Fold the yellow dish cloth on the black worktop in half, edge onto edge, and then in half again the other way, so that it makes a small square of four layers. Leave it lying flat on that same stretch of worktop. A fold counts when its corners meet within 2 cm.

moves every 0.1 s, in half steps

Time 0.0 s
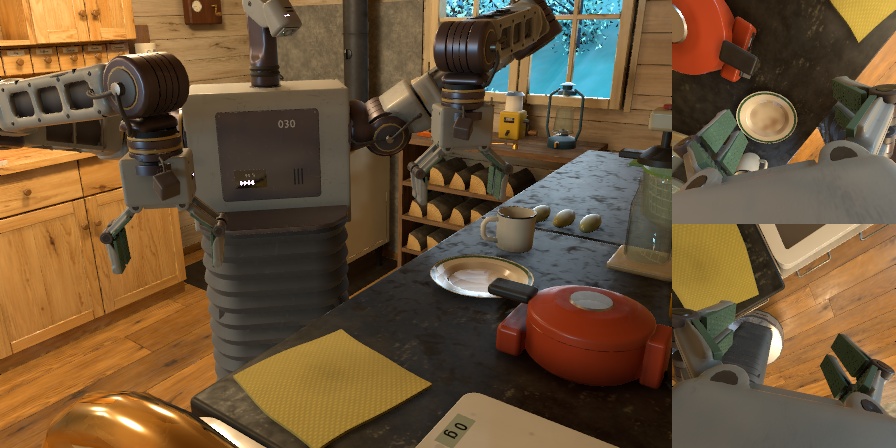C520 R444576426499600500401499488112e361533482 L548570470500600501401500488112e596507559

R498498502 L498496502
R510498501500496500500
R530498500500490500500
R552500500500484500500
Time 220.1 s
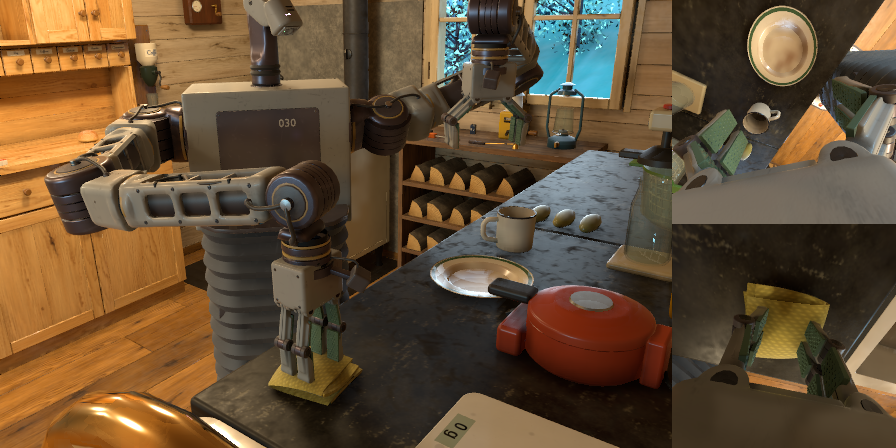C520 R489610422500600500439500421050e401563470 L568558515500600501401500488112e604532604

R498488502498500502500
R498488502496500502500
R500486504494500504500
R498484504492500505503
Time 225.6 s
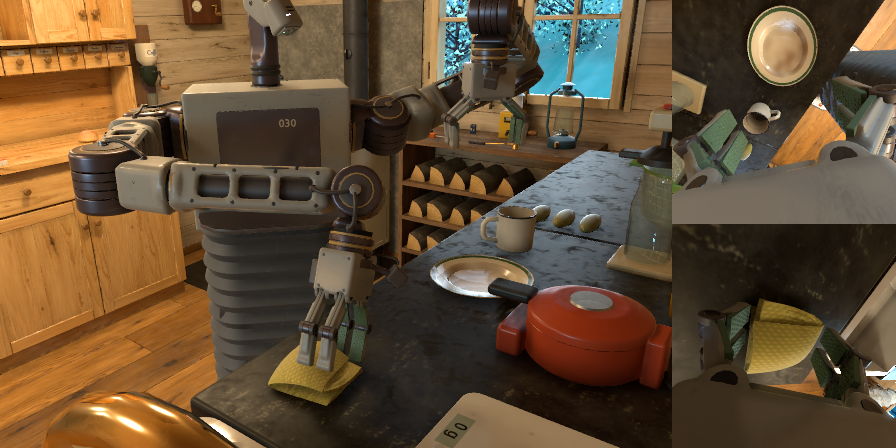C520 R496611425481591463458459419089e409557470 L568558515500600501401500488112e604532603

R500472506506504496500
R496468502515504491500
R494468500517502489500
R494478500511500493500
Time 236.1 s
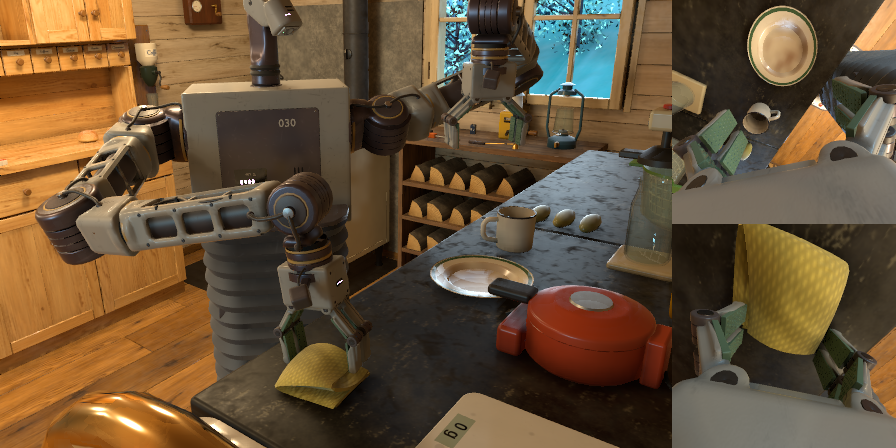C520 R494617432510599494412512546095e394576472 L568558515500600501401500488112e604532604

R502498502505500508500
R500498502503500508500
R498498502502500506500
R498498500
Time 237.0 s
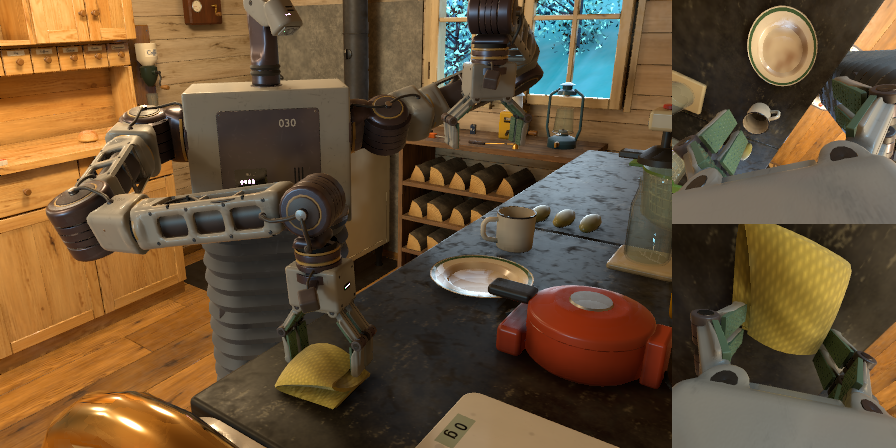C520 R494617432505600497412506546092e399575471 L568558515500600501401500488112e604532603

R494494504500500500493
R494494504
R494496504
hold
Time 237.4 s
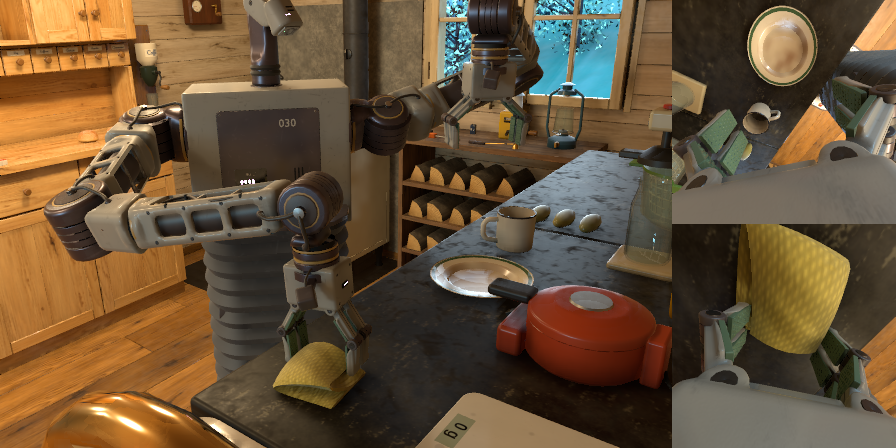C520 R494616432505600497412506546088e398575471 L568558515500600501401500488112e604532603

hold
hold
R498496502500500498503
R498496502498500496512
R500496502496500494500
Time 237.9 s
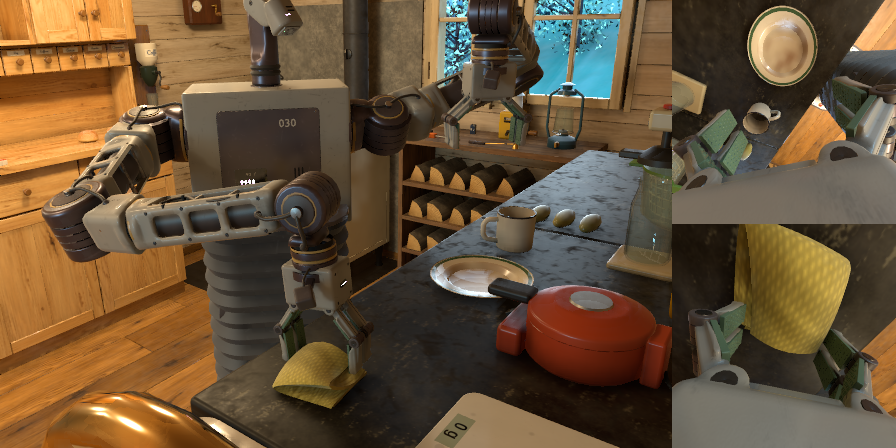C520 R494616432507600496412508546100e397575471 L568558515500600501401500488112e604532603

R500496500496500494510
R500494496500500498500
R501492492502500504506
R499492486503500508500
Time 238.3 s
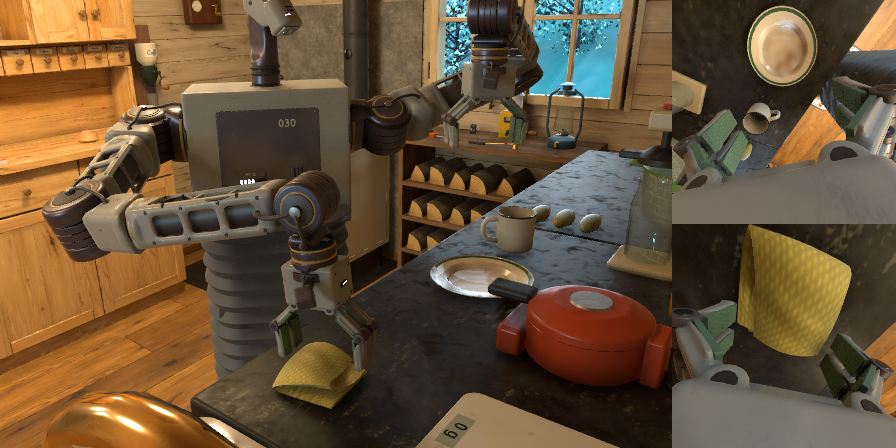C520 R494616431507600496412508546111e398575471 L568558515500600501401500488112e604532603

R495492480505500508500
R492494477504500506500
R491496481502500504500
R491498489
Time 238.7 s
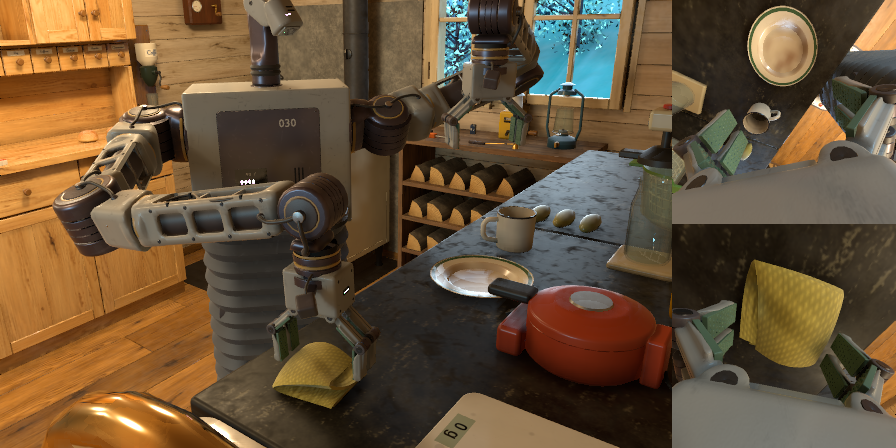C520 R493615426502600499411502546111e402572471 L568558515500600501401500488112e604532603

hold
R498496502
hold
hold
hold
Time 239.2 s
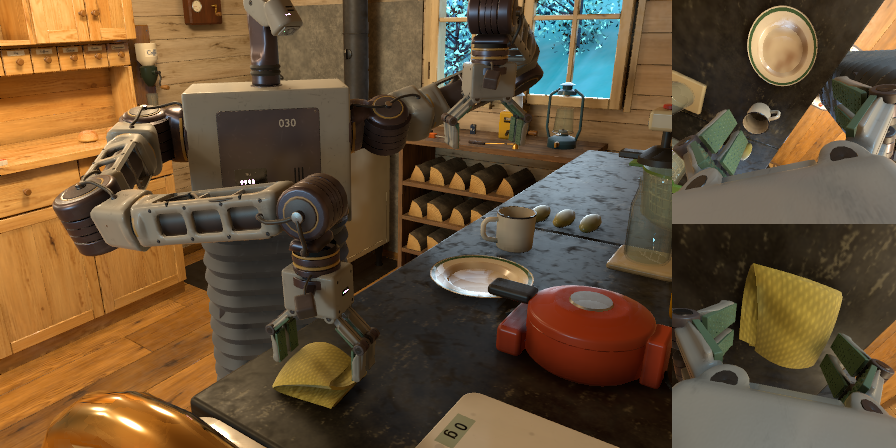C520 R493615426502600499411502546111e402572471 L568558515500600501401500488112e604532604

R498504502e506496498
R500512502e504500500
R498514502
R498512502498500498500
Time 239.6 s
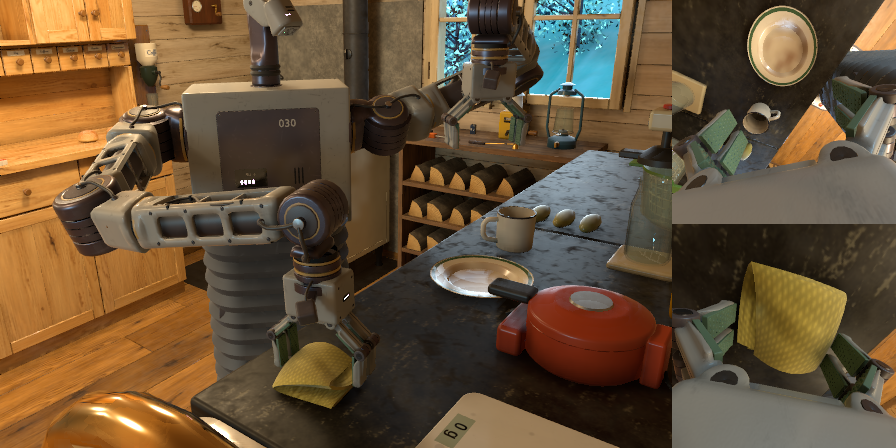C520 R493618426502600499411502546111e402573471 L568558515500600501401500488112e604532603

R498506502
R498502502500500498497
R496498502500500498504
R494496504500500500490
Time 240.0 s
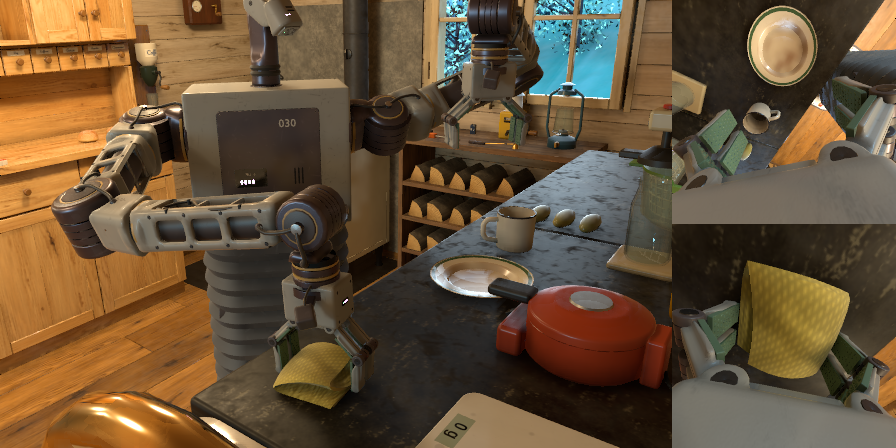C520 R493619426503600499411503546106e401573471 L568558515500600501401500488112e604532603

R496496504500500500497
R496496502500500498497
R496496502
R494494504
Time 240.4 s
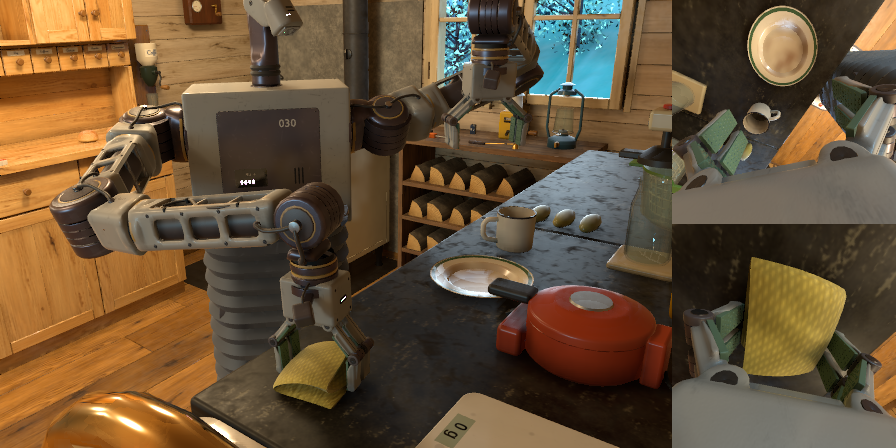C520 R492618426503600499411503546099e400573471 L568559515500600501401500488112e604532603

R496496504
hold
R498496502498500500500
hold
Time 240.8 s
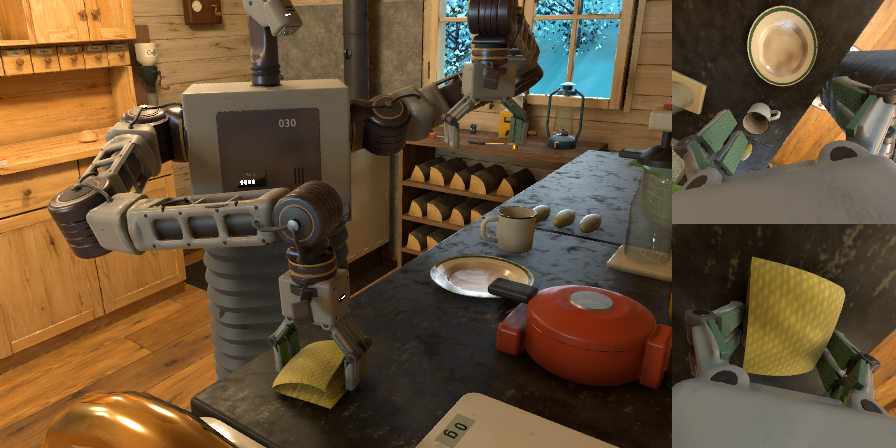C520 R492618426503600498411504546099e400573471 L568558515500600501401500488112e604532603

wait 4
R498498502
hold
hold
R498496502500500498500
hold
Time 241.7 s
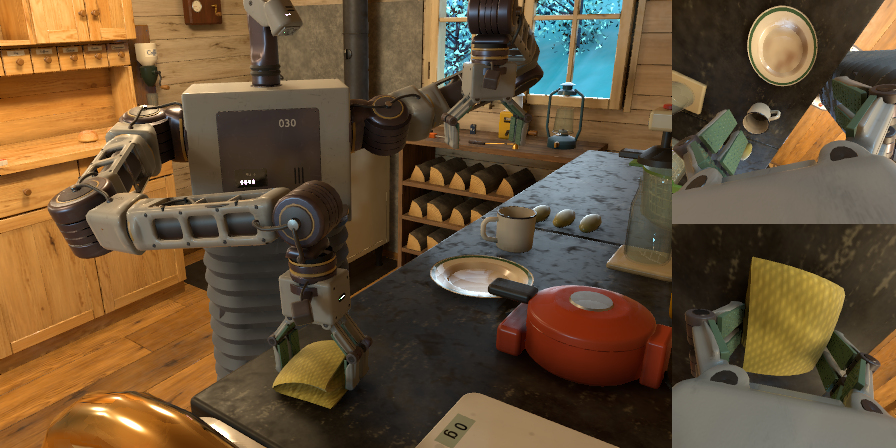C520 R492618426504600498412504546099e400573471 L568558515500600501401500488112e604532603

R498496504498500496500
R498494504496500496500
R496494502496500496497
R496494502498500494496
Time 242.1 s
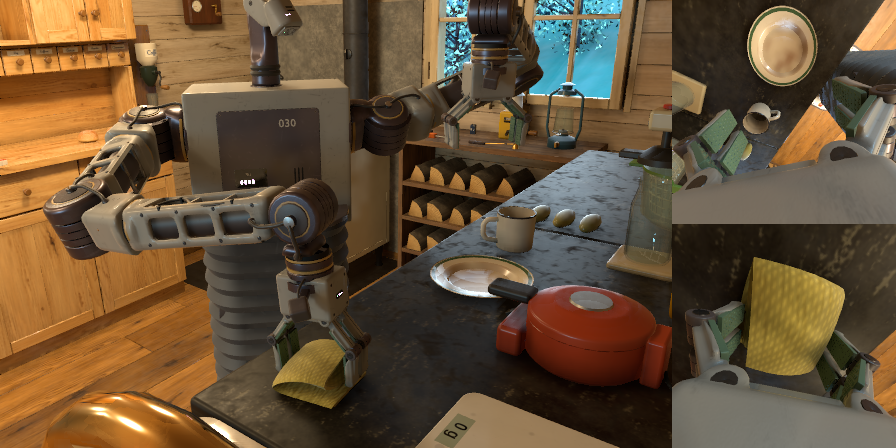C520 R492617426506600496412507546098e398574471 L568558515500600501401500488112e604532603

R496496502498500496490
R498498502498500498505
R500498502500500500508
hold
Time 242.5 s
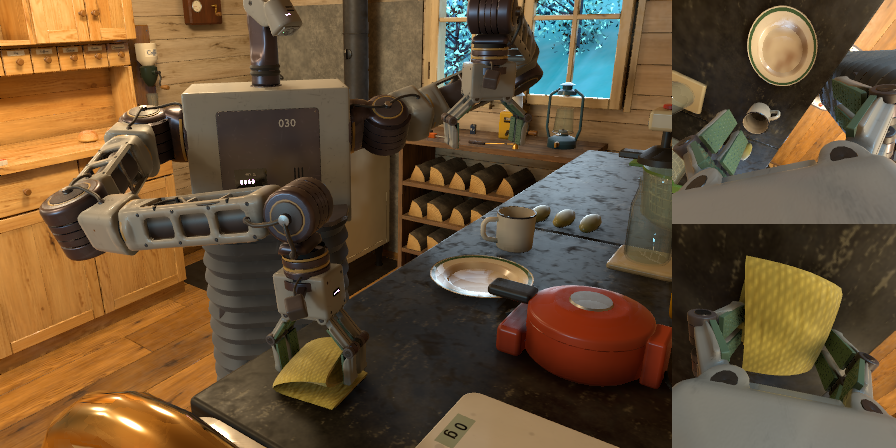C520 R492617426508600496412509546098e397574471 L568558515500600501401500488112e604532603

hold
hold
hold
hold
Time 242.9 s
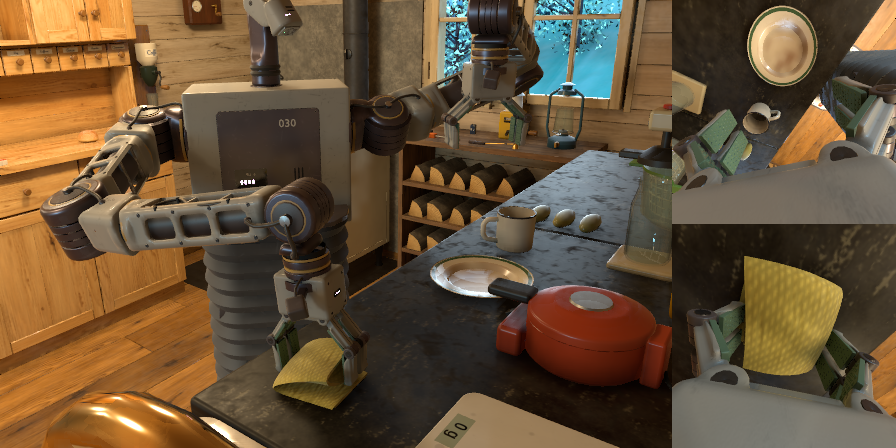C520 R492617426508600496412509546097e397574471 L568558515500600501401500488112e604532603

hold
R498500500500500500503
R500500500500500500506
R500500502
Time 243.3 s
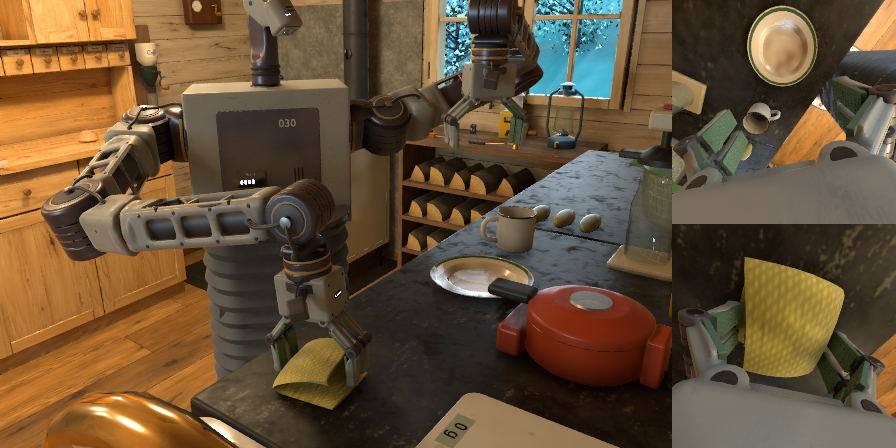C520 R492617426508600496412509546103e397574471 L568558515500600501401500488112e604532603

R500500502500500500504
R500500500
R500498500500500498503
R498496502498500498500
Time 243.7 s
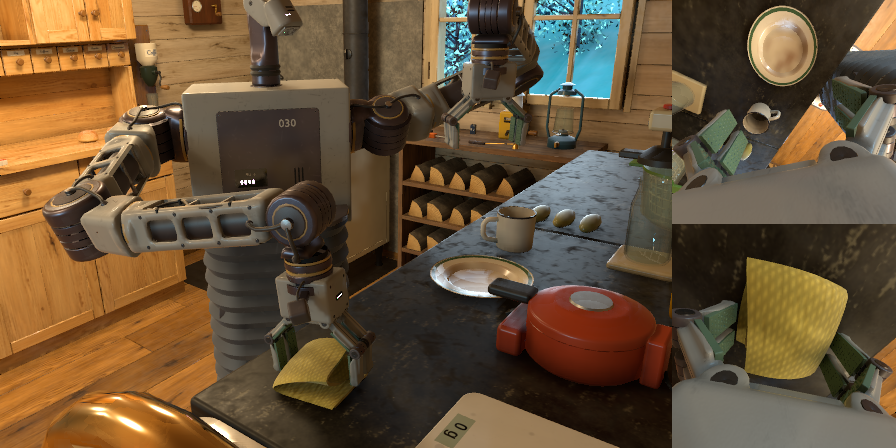C520 R492618426508600496412509546110e398575471 L568558515500600501401500488112e604532603

R498494502496500496500
R498488502
R500480504
R503468510
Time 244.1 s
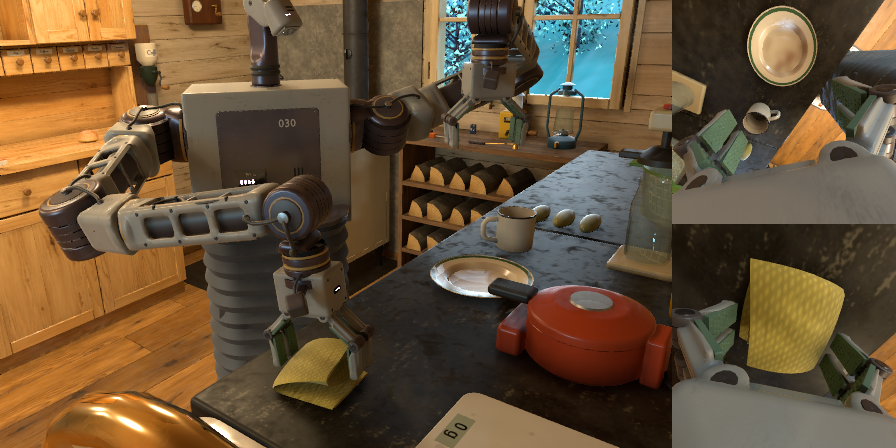C520 R493615426510599495412511546110e396574471 L568558515500600501401500488112e604532603

R505460514502500504500
R507460517505500510500
R509464517507500511500
R505478510504500506500
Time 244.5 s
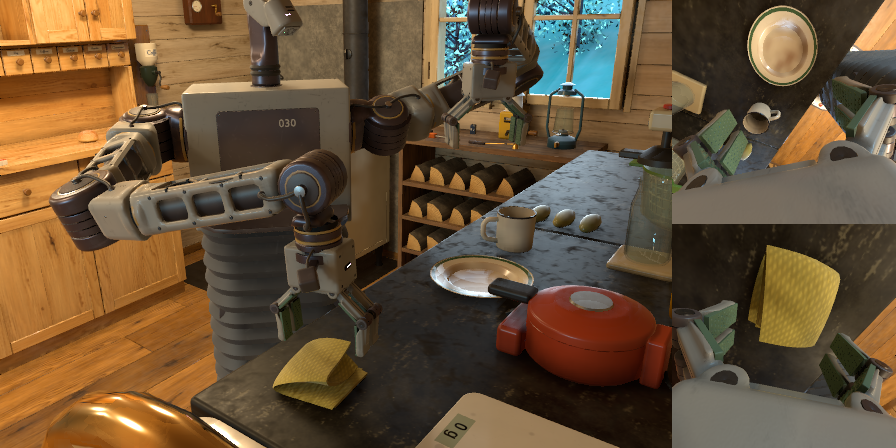C520 R495608429504600498412504546110e401570471 L568558515500600501401500488112e604532603

hold
hold
R496496502
hold
hold
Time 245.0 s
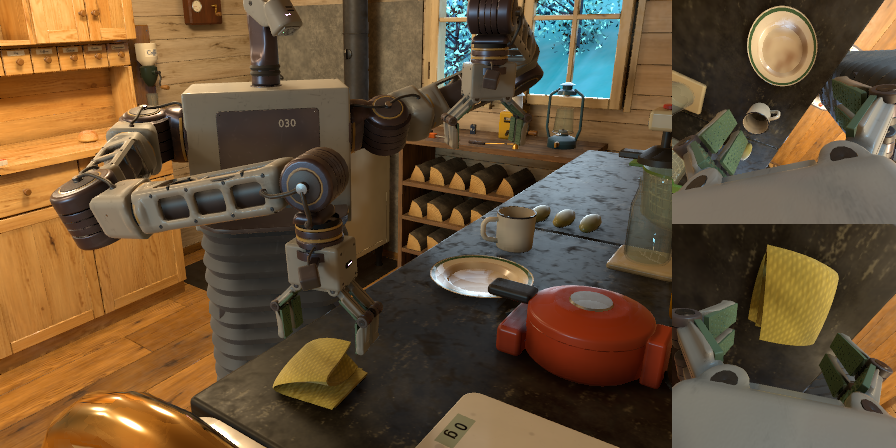C520 R495607429504600498412504546110e402569471 L568558515500600501401500488112e604532603

R498496502
hold
R498496502
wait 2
R480490493502500502500e498488498
R461484483502500504494e486482497
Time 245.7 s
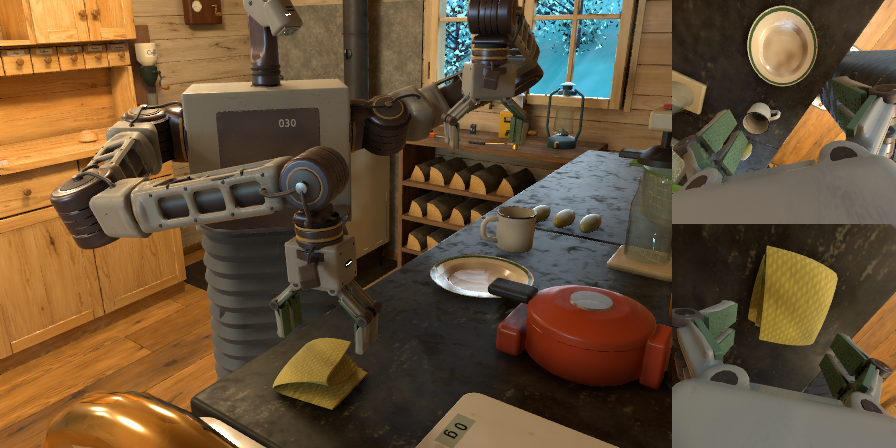C520 R493607429503600499411503546110e401568470 L568558515500600501401500488112e604532603

R450486474502500504500
R446492468
R454500471502500502500
R469510480
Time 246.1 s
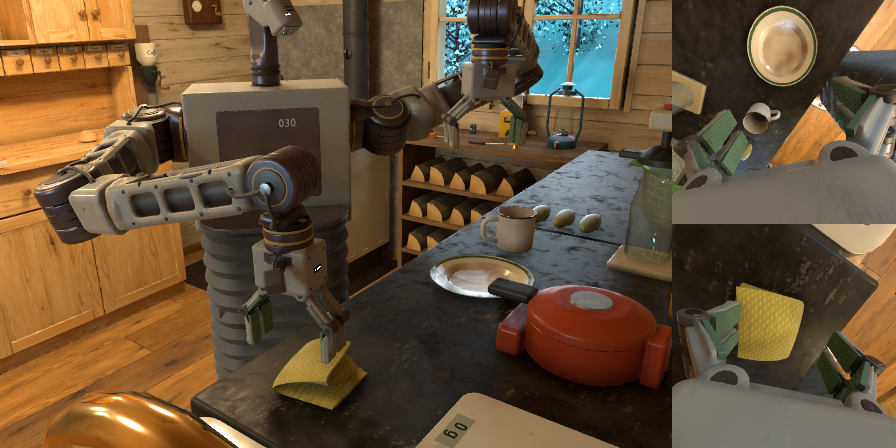C520 R483605422500600500411500546104e396567470 L568558515500600501401500488112e604532603

R485516491
R492516497
R498516500
R500516498
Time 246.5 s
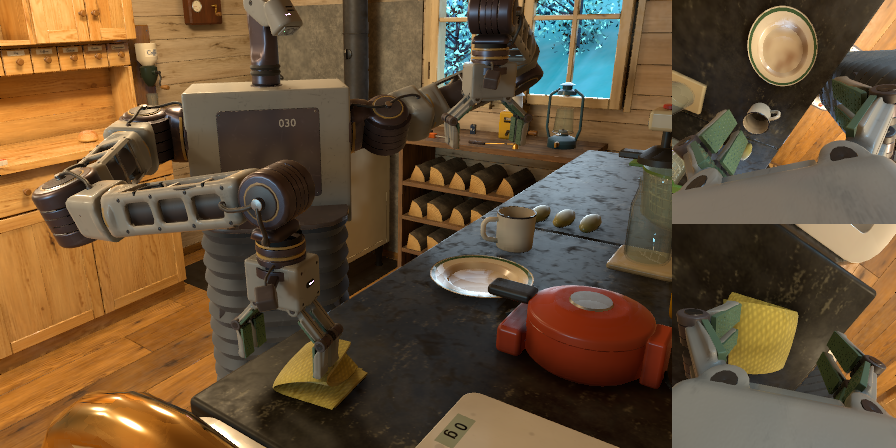C520 R481610420500600500411500546104e395569470 L568558515500600501401500488112e604532604

R502514498
R500510498
R500508498
R498506498
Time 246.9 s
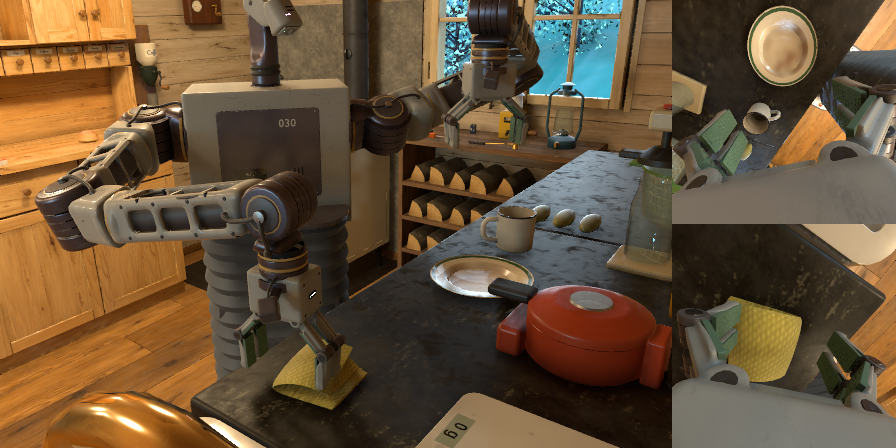C520 R482613419500600500411500546104e396570471 L568558515500600501401500488112e604532604

R498502500
hold
hold
R498492504
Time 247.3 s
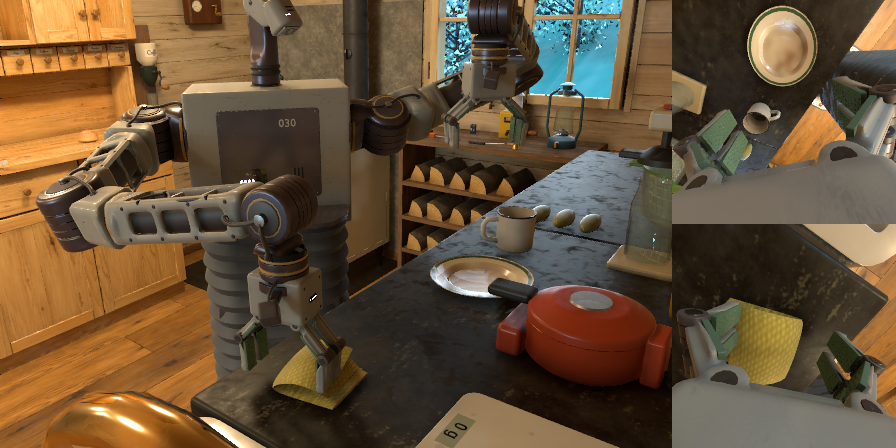C520 R482614419500600500411500546104e396570471 L568558515500600501401500488112e604532604

R496486504
R496482504
R496480506
R495476508
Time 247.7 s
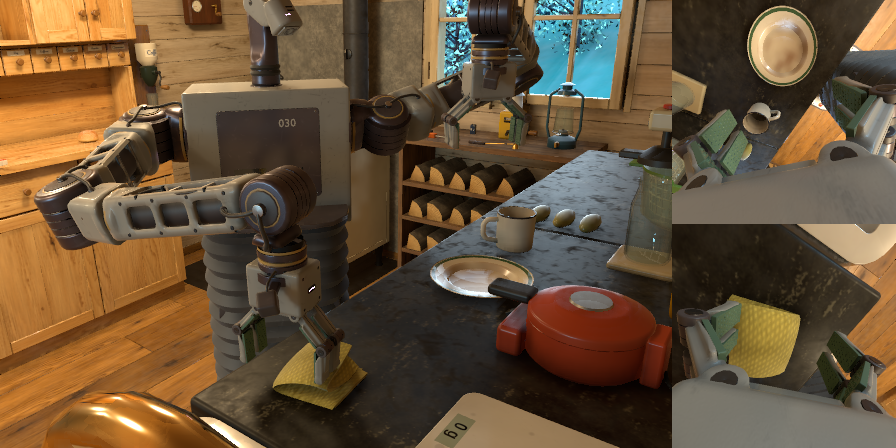C520 R481610420500600500411500546104e396569471 L568558515500600501401500488112e604532604

R497474514
R504478528
R511482545
R514490553e494500502
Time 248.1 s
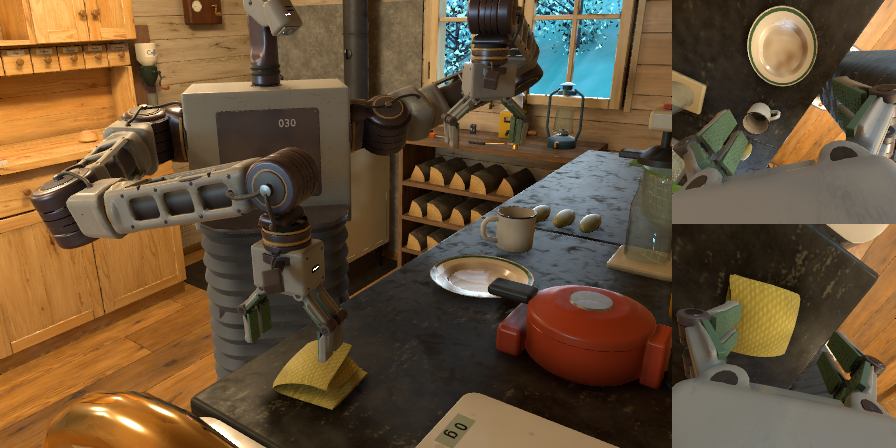C520 R483606427500600500411500546104e395569470 L568558515500600501401500488112e604532604

R514494551
R508496533
R501498512
hold
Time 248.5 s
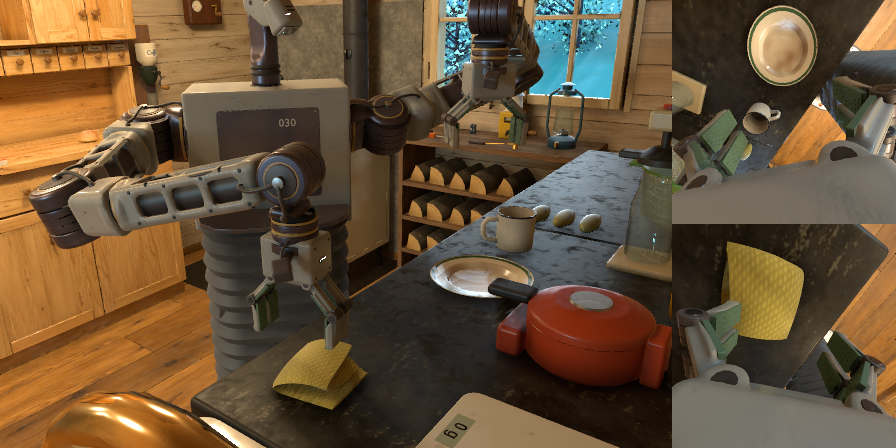C520 R485606432500600500411500546104e394569471 L568558515500600501401500488112e604532604

hold
R498506504
R498512504
R498514504
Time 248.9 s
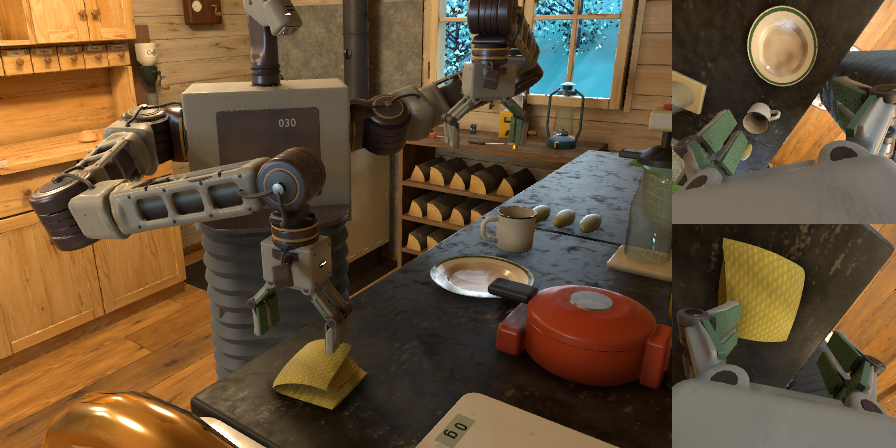C520 R485608433500600500411500546104e394570471 L568558515500600501401500488112e604532604

R498512502
R498512502
R498512500
R500510500
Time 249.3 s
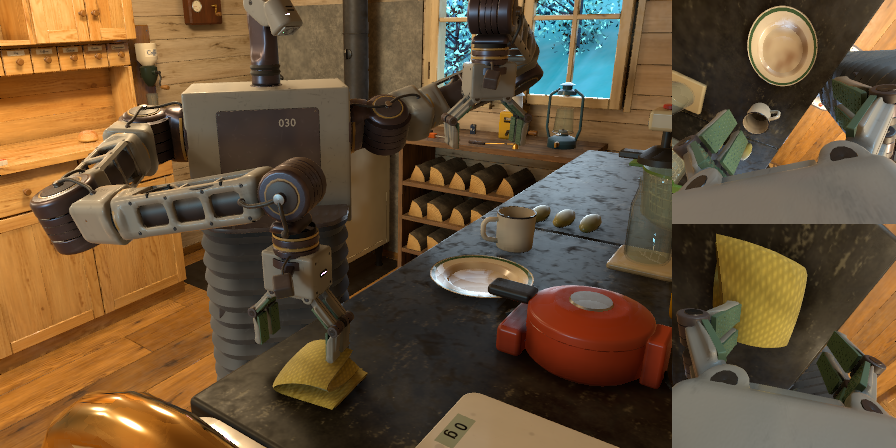C520 R485612432500600500411500546104e393571471 L568558515500600501401500488112e604532604

R502506500
R502504500
R500504502
R500500502
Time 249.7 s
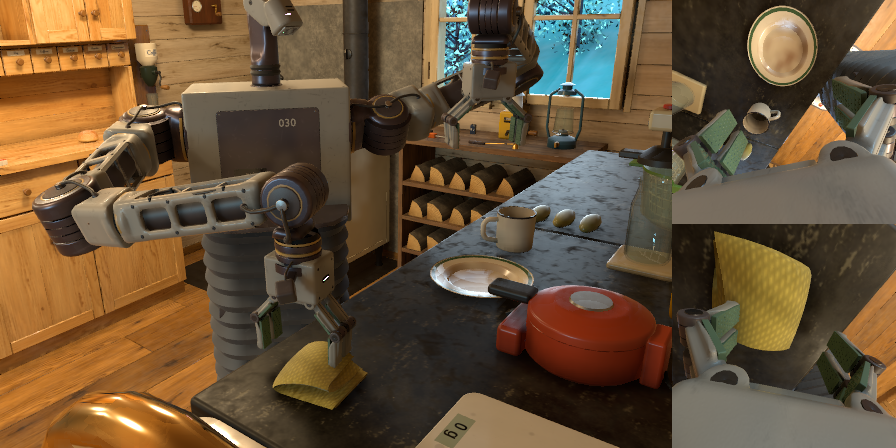C520 R486613432500600500411500546104e394572471 L568558515500600501401500488112e604532604

hold
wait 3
R498494502
R498492502
R498490502
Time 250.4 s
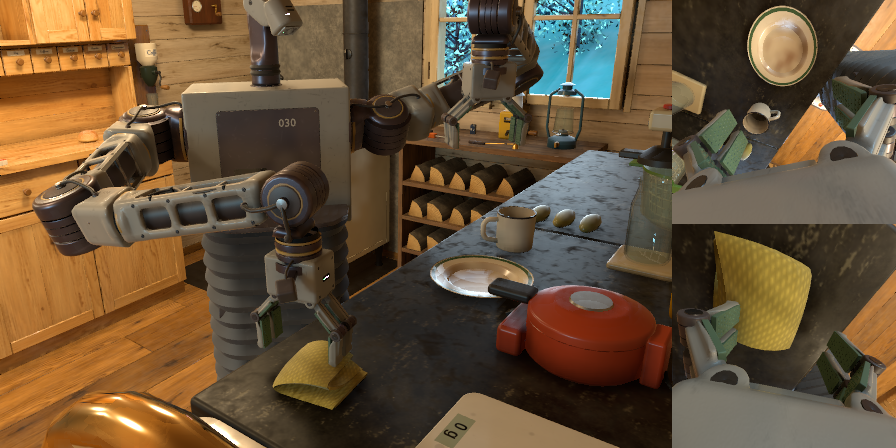C520 R486613432500600500411500546104e394572471 L568558515500600501401500488112e604532604

R498488502
R498486502
R498486502
R498484502
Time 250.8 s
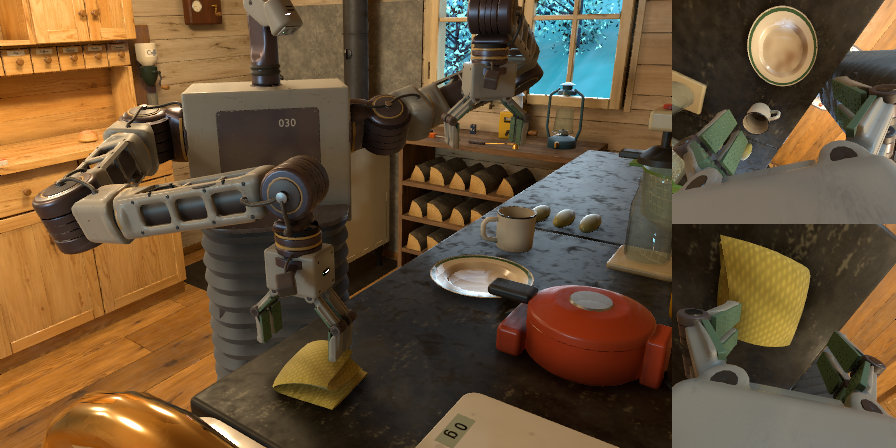C520 R486610432500600500411500546104e395571471 L568558515500600501401500488112e604532604

R500482502500500500504
R510480503
R520480499500500500505
R530486496498500498500
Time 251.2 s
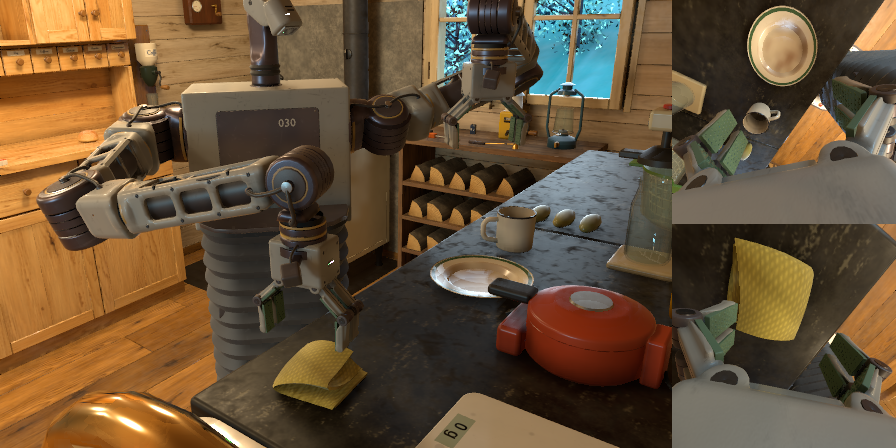C520 R488607432500600500411500546111e398569470 L568558515500600501401500488112e604532604

R534492496496500496500
R522496500
hold
hold
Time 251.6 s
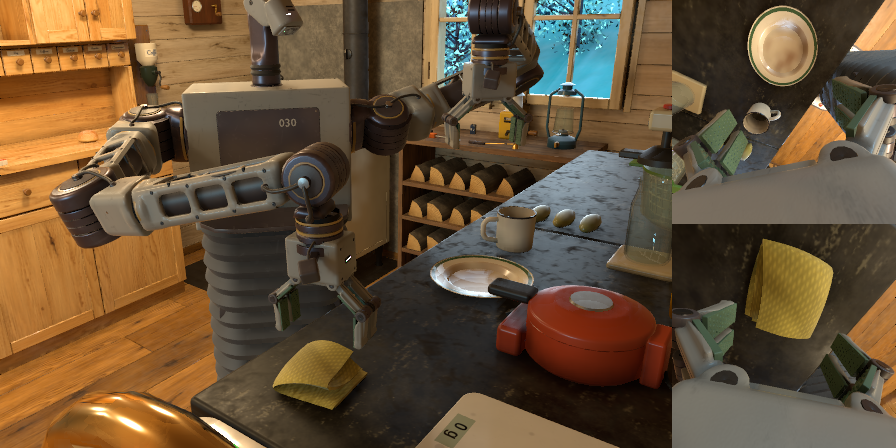C520 R494606431501600499411502546111e402569470 L568559515500600501401500488112e604532603

R496496502
R498496500502500500487
R504496494506500506500
R511494489507500515477
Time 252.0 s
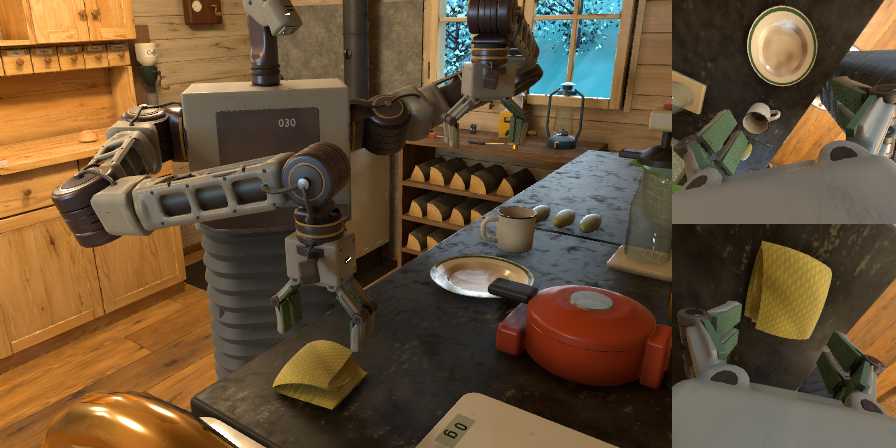C520 R494606431501600500411501546103e404568470 L568558515500600501401500488112e604532604

R513494487509500519500
R513494487509500519490
R509500489509500519500
R507504490507500519493
